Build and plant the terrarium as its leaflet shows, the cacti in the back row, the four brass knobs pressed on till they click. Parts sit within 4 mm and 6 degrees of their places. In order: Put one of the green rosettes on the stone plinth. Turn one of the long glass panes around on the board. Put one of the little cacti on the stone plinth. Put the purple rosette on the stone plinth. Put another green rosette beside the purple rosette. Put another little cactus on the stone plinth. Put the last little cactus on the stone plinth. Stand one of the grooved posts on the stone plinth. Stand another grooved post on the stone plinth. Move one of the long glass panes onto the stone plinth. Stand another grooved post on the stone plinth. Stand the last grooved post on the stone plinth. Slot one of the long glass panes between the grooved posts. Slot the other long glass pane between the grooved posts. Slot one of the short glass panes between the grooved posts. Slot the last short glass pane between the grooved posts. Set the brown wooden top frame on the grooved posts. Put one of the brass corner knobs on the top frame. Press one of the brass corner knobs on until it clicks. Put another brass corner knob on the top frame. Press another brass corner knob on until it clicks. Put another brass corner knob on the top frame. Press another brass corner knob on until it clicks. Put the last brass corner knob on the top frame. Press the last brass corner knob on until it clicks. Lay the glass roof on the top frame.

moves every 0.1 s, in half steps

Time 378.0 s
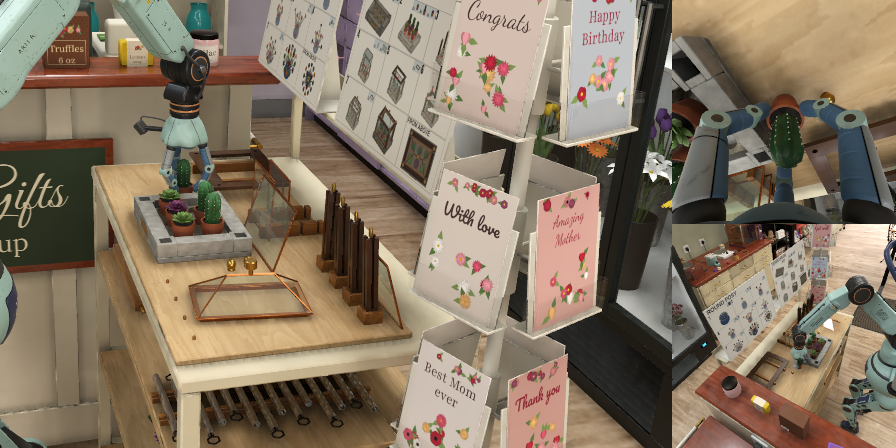C522 R433673722500600500555500584037t500474646i525514646m478513646e396555668

Rt500508497i488495495m512493495
hold
R500490500
R500472500
R506454487500498500500
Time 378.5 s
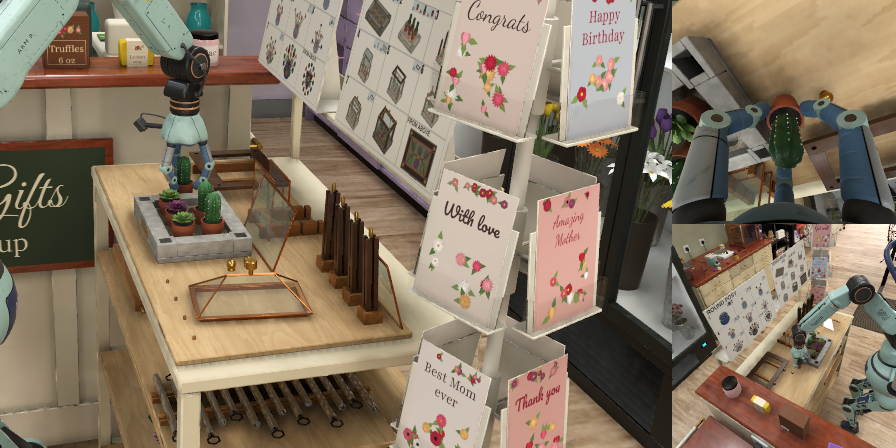C522 R433671722500600500555500584037t500474646i525514646m477513646e396553667

R515444465500492500500
R526444443500488500500t500510497i486493495m513492495
R534454428497486500500t500511496i485492494m515491493
R535478421497484500500t500512495i483491493m517490492
R535506424497484500500
